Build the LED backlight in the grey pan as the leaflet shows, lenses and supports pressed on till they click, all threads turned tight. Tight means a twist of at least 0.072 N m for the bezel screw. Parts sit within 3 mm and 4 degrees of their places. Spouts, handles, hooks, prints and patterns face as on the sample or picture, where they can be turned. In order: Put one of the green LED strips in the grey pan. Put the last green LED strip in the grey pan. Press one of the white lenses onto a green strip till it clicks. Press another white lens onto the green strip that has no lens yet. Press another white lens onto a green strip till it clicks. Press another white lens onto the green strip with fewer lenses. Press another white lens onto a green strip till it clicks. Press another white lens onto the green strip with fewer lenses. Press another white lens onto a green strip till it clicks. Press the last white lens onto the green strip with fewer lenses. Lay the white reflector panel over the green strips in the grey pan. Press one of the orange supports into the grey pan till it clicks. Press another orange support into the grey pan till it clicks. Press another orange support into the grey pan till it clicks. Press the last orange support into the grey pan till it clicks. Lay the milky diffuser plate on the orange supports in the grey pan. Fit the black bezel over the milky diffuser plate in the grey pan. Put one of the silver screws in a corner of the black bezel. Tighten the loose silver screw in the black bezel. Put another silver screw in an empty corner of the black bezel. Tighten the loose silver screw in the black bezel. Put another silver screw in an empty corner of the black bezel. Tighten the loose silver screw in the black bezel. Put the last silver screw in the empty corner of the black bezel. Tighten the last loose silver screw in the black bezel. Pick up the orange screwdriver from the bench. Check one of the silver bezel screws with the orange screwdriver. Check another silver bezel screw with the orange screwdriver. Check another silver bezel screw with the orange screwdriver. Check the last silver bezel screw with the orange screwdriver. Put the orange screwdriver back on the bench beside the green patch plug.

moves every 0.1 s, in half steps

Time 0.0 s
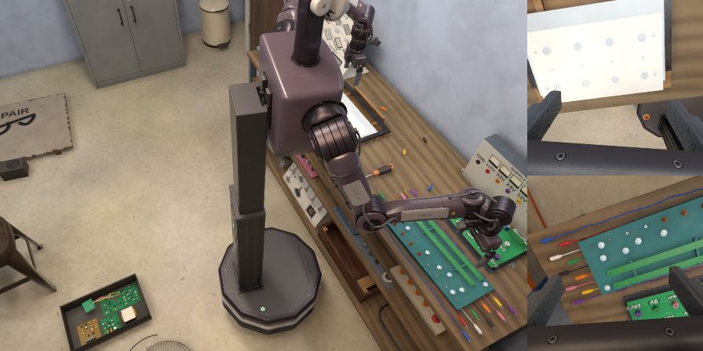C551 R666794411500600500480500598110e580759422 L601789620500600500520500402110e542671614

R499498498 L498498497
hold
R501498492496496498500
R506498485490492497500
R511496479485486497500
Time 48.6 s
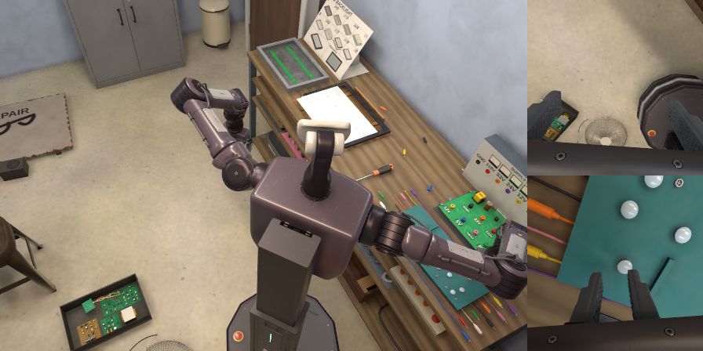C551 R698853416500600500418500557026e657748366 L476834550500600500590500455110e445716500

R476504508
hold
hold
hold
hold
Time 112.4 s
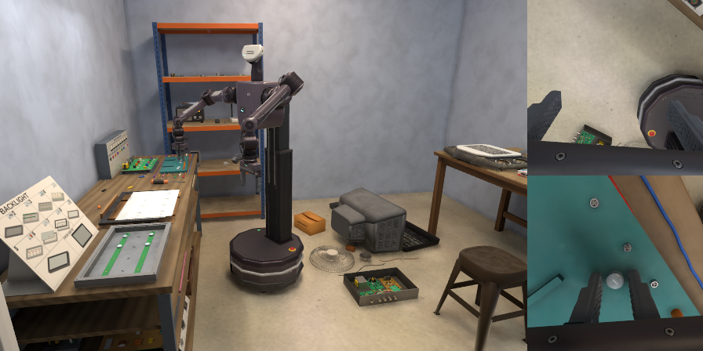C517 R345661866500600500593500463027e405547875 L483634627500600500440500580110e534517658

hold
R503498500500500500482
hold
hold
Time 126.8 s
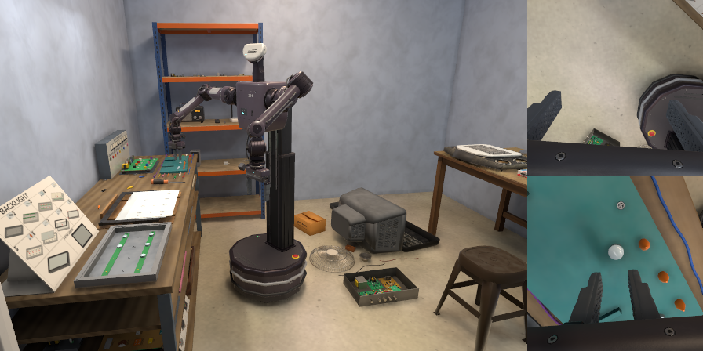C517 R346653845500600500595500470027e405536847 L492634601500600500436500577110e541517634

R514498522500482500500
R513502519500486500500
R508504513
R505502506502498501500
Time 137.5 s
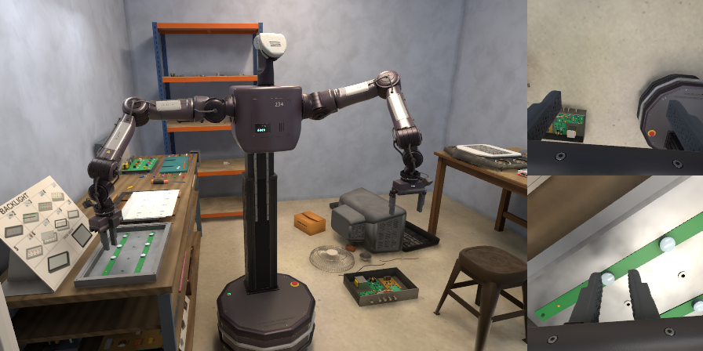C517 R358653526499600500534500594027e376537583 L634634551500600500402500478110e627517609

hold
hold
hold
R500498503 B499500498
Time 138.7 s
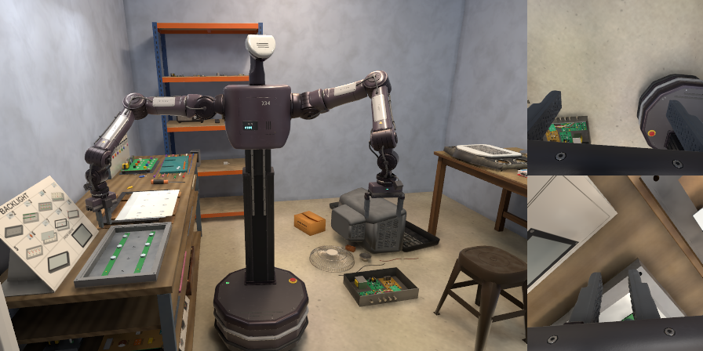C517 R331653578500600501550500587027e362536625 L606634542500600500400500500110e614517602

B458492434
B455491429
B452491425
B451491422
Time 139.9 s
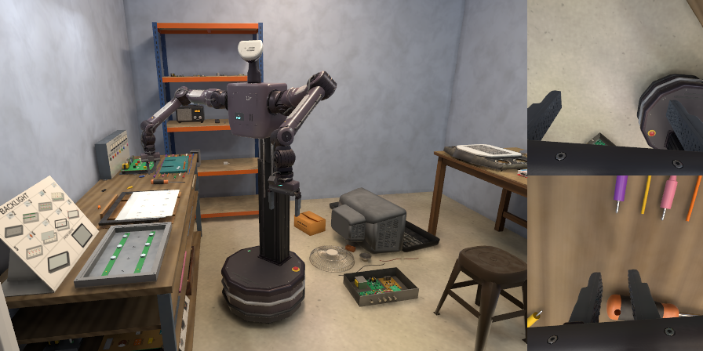C517 R328653763500600500594500534027e381537778 L515634558500600500423500564110e559517598

B460492438
B464493444
B469493450
B474494457
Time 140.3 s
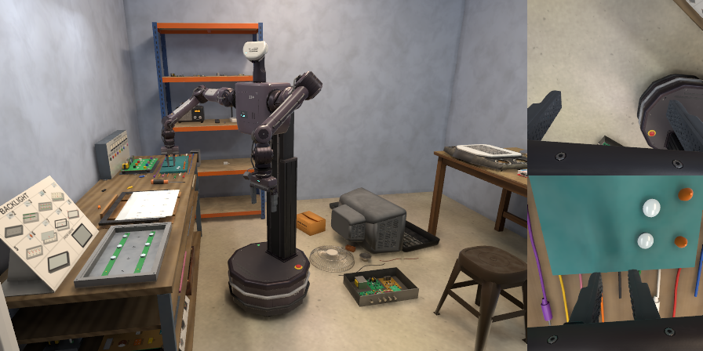C517 R347653805500600500598500518027e403537812 L496634571500600500435500576110e545517603

B478495466
B483496474
B489497482
B495499491
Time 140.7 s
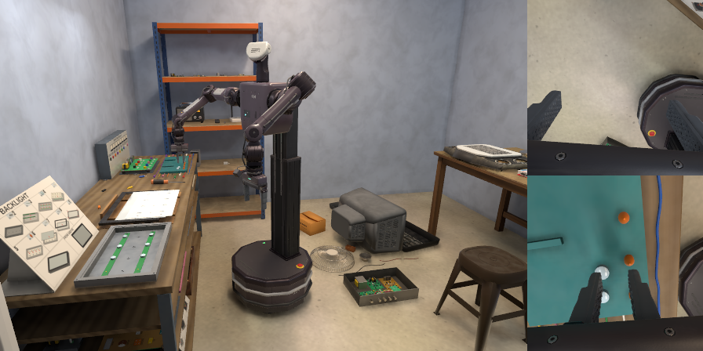C517 R357653821500600500599500510027e415537827 L489634577500600500441500581110e539517607

hold
hold
hold
hold
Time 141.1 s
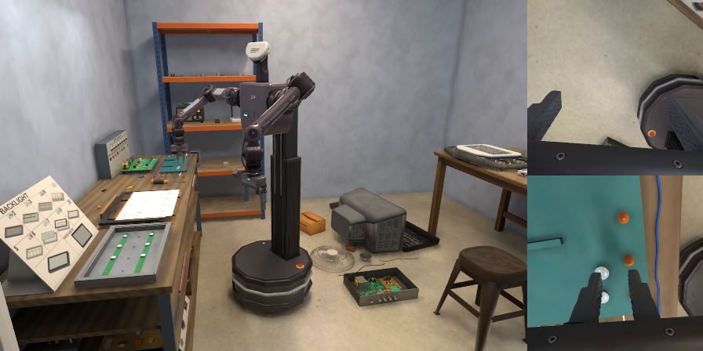C517 R356653821500600501599500510027e415537827 L489635577500600500441500581110e539517607

hold
R492498497500498500500
R481498489499496502500
R482502487499496502500
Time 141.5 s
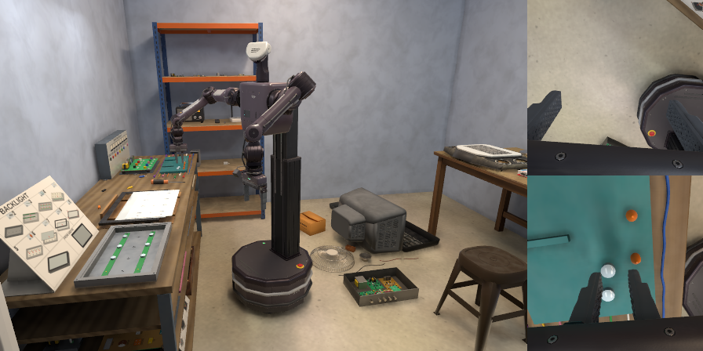C517 R354653820499600500599501512027e415540827 L489634577500600500441500581110e539517607

R487506491500496500500
hold
R501500498
hold
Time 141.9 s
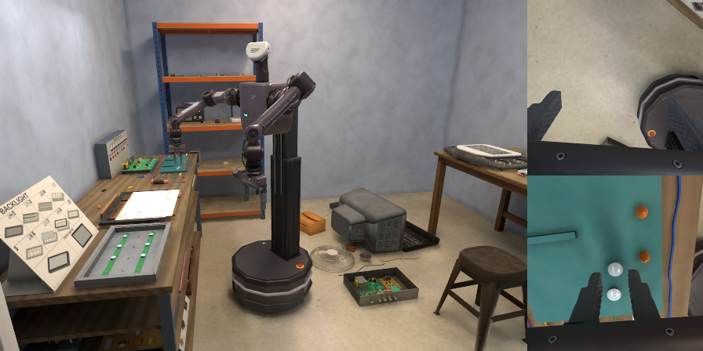C517 R352654819500600500599500514027e415544826 L489634577500600500441500581110e539517607

hold
R504512501
R503528502
R502530501
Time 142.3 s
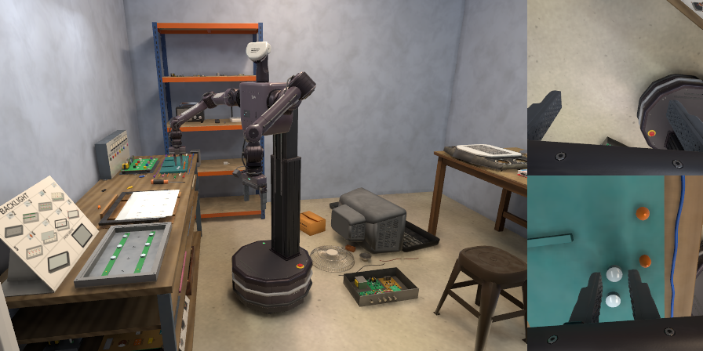C517 R352658819500600500599500514027e415547826 L489634577500600500441500581110e539517607

R503524500
R503512500
R504502501
hold
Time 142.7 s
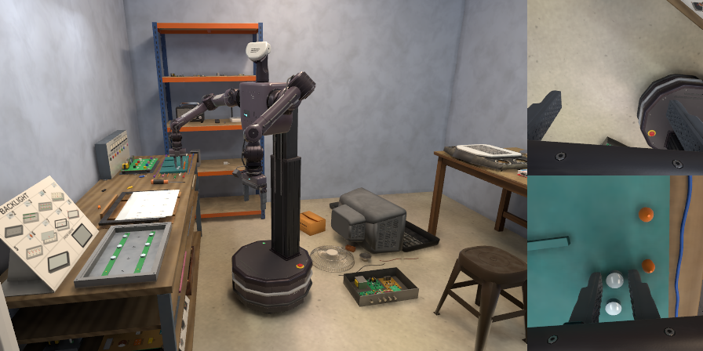C517 R352661819500600500599500514027e415550825 L489634577500600500441500581110e539517607

R503498500500500500482
hold
hold
hold
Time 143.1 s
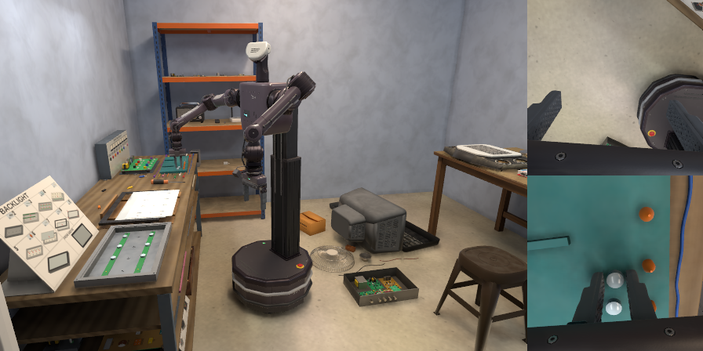C517 R352661819500600500599500514017e415551825 L489634577500600500441500581110e539517607

R504498501
hold
R503494502
R502480501
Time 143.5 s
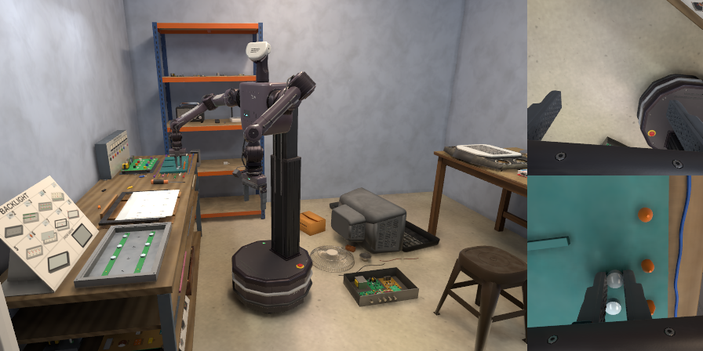C517 R352660819500600500599500514017e415550825 L489634577500600500441500581110e539517607

R501464498
R498458489500492500500
R492462477500484500500
R486478465500478500500
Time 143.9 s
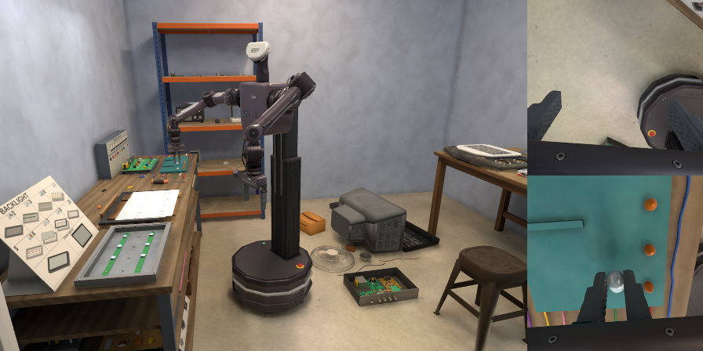C517 R350652815500600500598500522017e415546826 L489634577500600500441500581110e539517607

R486492461500474500500
R489498467500478500500
R493498478500484500500
R498498489
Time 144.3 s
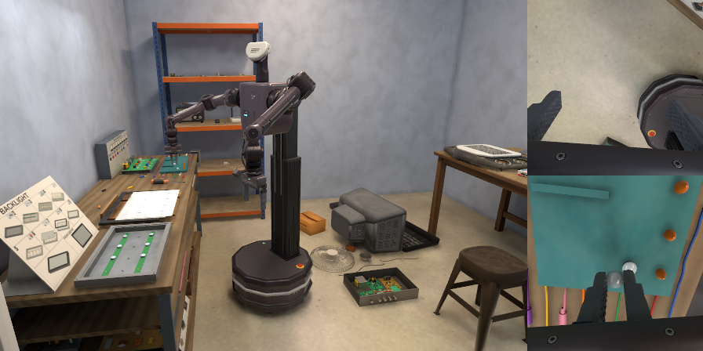C517 R348652809500600500593500536017e413551824 L489634577500600500441500581110e539517607

hold
hold
R502498501 B501501502
B505503508
B510505516
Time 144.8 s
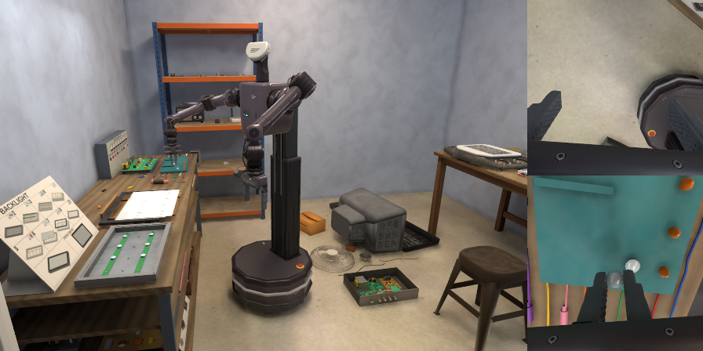C517 R347652807500600500593500537017e412552822 L490634576500600500440500580110e540517606

B516508525
B521512534
B526515542
B530517548
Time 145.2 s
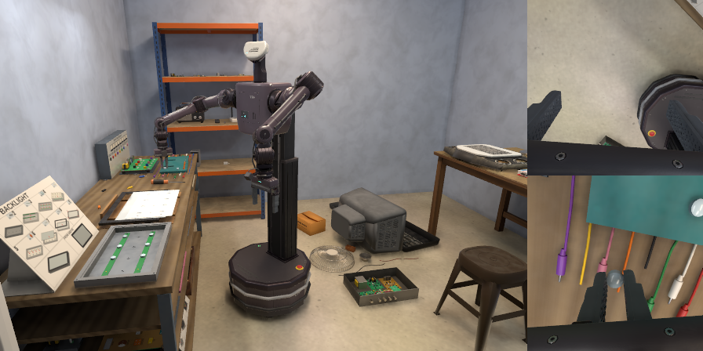C517 R336652781500600500589500546017e399552802 L501634566500600500433500574110e548517601

B533519555
B537522561
B540524567
B543526571
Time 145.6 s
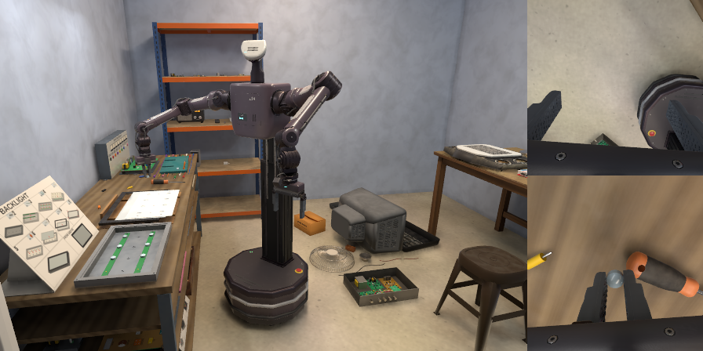C517 R325652738500600500581500559017e382552763 L522634552500600500422500562110e566517593

B544527575
B546528577
B548529580
B548530581
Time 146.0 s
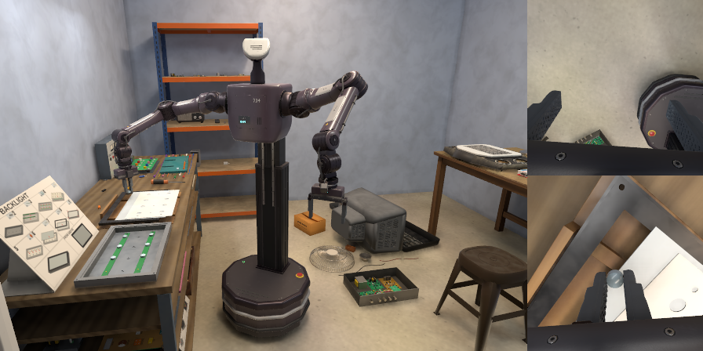C517 R321652664500600500562500578017e370552710 L561634536500600500408500540110e589517587

B548530581
B548530580
B547529578
B545528575
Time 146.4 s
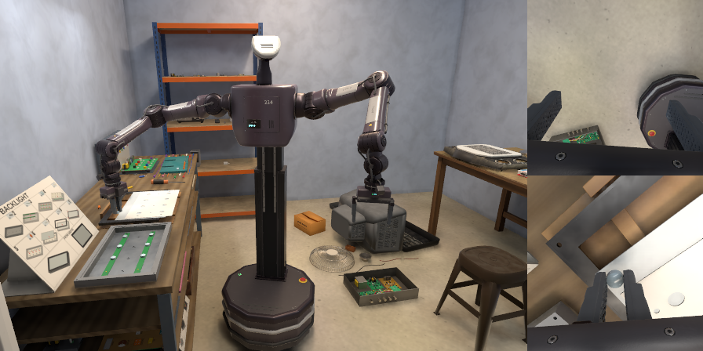C517 R336652596500600500541500591017e372552653 L599634531500600500401500516110e615517588

B542526572
B540524567
B537522562
B534520556
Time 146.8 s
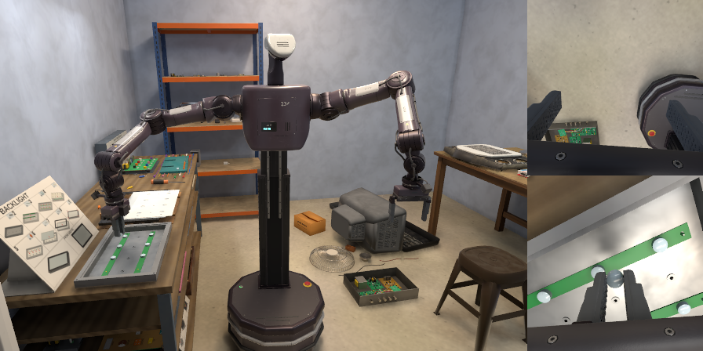C517 R361652543500600500521500598017e385551606 L633634534500600500400500495110e636517594

B530517549
B526514542
B521512534
B516509527
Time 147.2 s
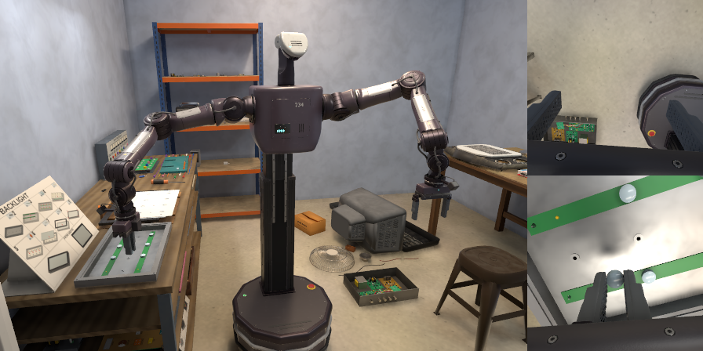C517 R383652513500600500508500600017e398551578 L653635540500600500402500482110e648517599

B511506518
B505503509
R498500503498500499500
hold
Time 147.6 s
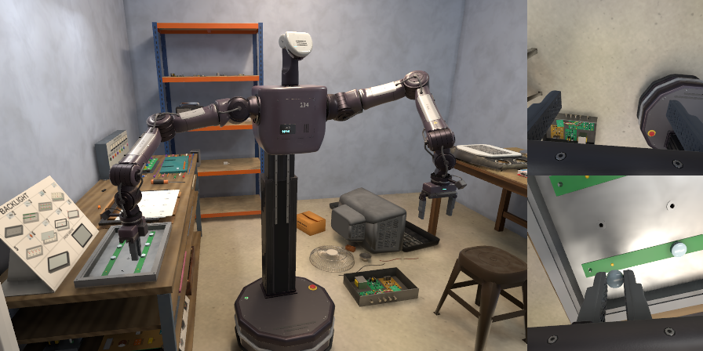C517 R389652505500600500505500600017e402551572 L658635542500600500402500478110e651517601

hold
hold
hold
hold
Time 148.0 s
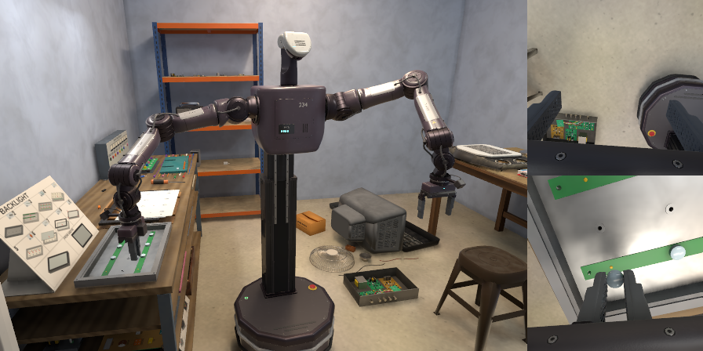C517 R389652506500600500505500600017e402552572 L658634542500600500402500478110e651517601

hold
hold
hold
hold
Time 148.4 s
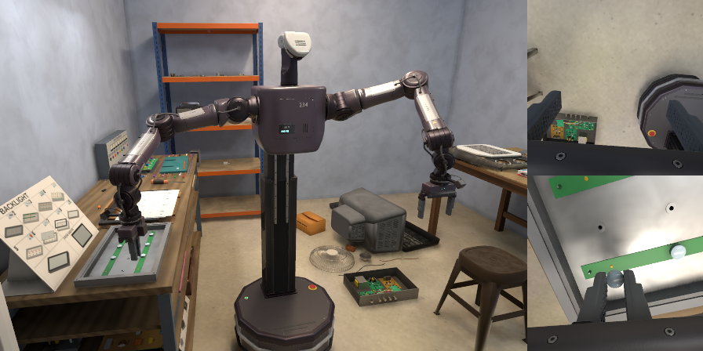C517 R389652506500600500505500600017e402551572 L658634542500600500402500478110e651517601

R504508498
R505514493500498500500
R503510495
hold
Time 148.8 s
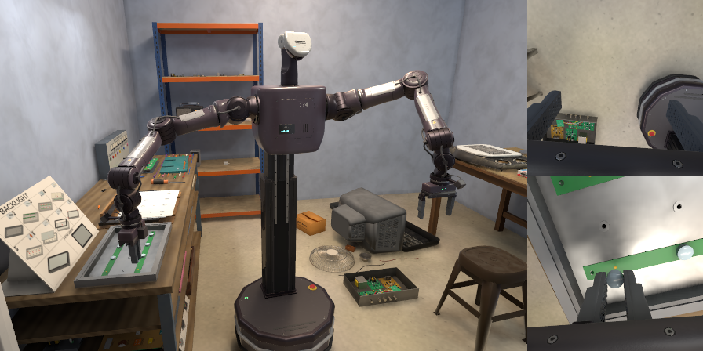C517 R389654504500600500504500600017e403554570 L658634542500600500402500478110e651517601

R502500504
R502498504
R500500503
R503516502
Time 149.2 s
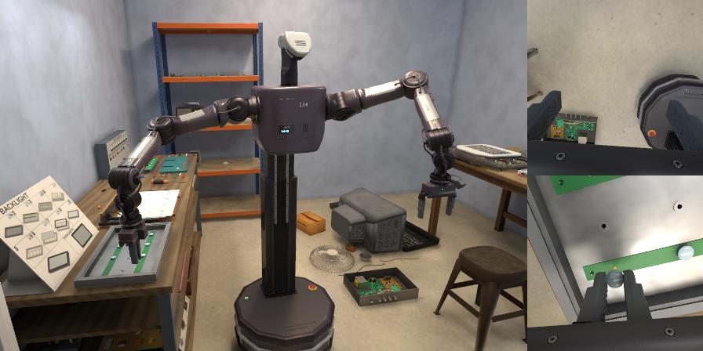C517 R389655504500600500504500600017e403555570 L658634542500600500402500478110e651517601

R505532503
R503530502
R500520503
R500512503
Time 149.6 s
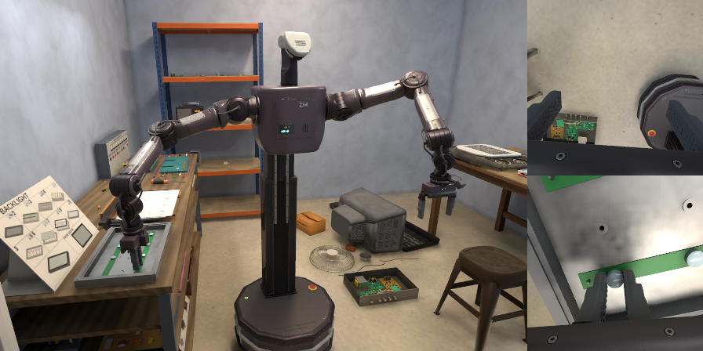C517 R390661504500600500504500600017e404559569 L658634542500600500402500478110e651517601

R500510503
R500510503
R500516503
hold
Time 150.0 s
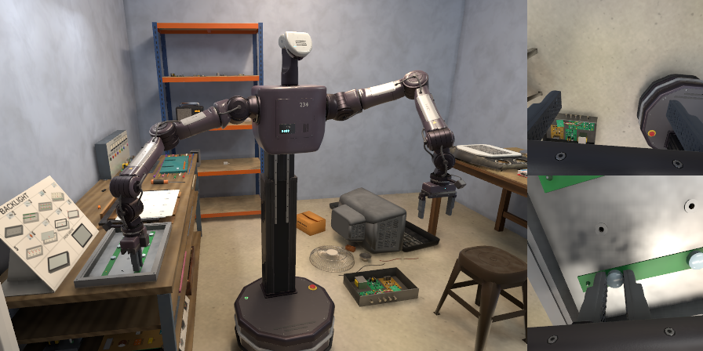C517 R390662504500600500504500600017e405560569 L658634542500600500402500478110e651517600

hold
R500506503
R502500504500500500510
R502498504
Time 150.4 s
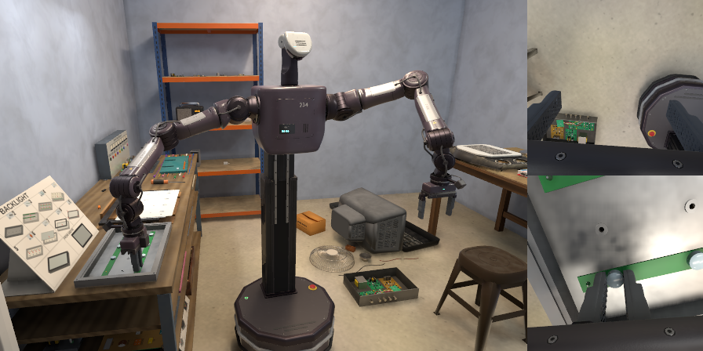C517 R390662504500600500504500600017e404559569 L658634542500600500402500478110e651517600

hold
hold
R500494503
R500476503
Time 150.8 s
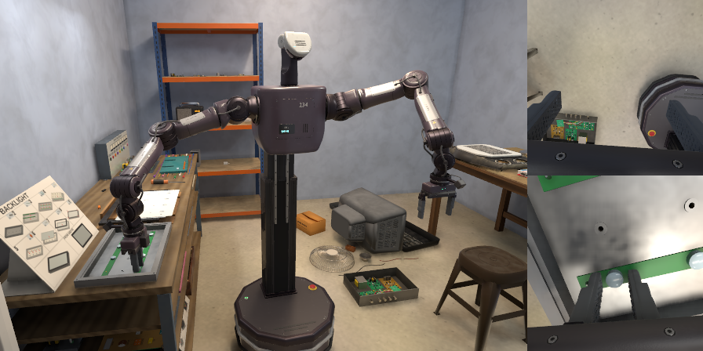C517 R390662505500600500504500600027e404559569 L658634542500600500402500478110e651517601

R500460503
R495456507
R493462510
R495476507
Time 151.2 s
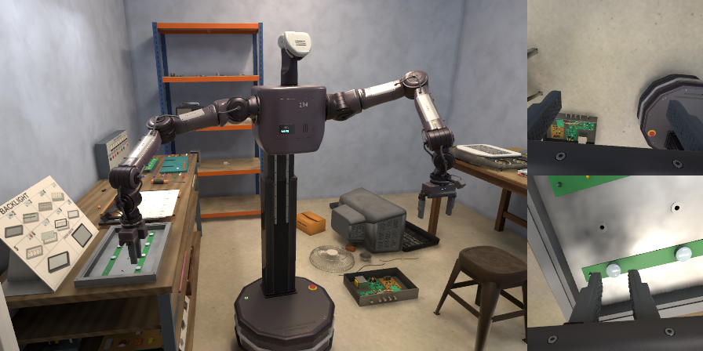C517 R389653505500600500504500600027e402553571 L658634542500600500402500478110e651517601

R499490504
hold
hold
hold
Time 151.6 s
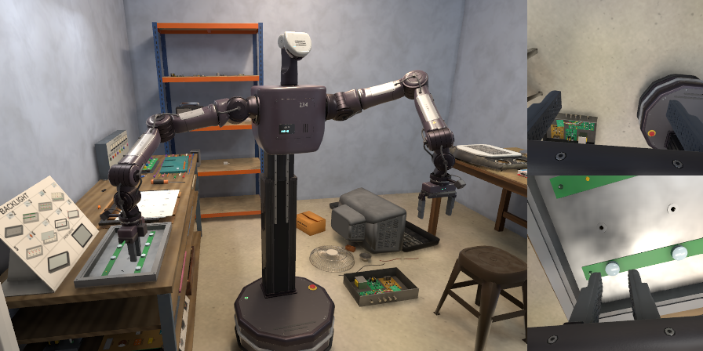C517 R389652505500600500504500600027e402552572 L658634542500600500402500478110e651517601

B498499496
B494497488
B489494479
B484491471
